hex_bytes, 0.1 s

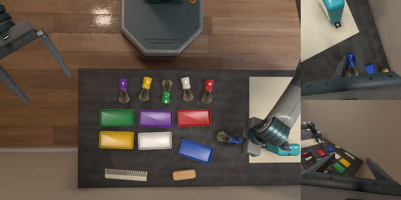R -263 670 42, 49 34 -80, -84 -5 -54, 128. L 391 945 -169, -5 96 -29, -31 -29 -90, 32. Camera 986, 4 100 0, 100 -4 0

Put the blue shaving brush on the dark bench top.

8008008008008008000007FE7F5821800800800FFF
